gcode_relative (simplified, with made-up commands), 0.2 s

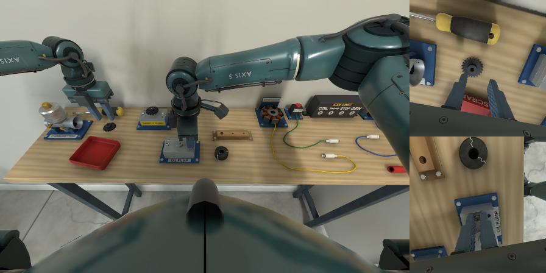R 404 43 957, 0 0 -100, -100 -5 0, 9. L 511 341 961, -1 -1 -100, -1 -100 1, 34. Base. Head 0 50. Camera 106 0 1335, 64 0 -77, 0 -100 0

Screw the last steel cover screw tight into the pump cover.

T1 G91 G1 X0.0 Y0.1 Z0.0 A-0.4 B-0.1 C-23.5 S0.0
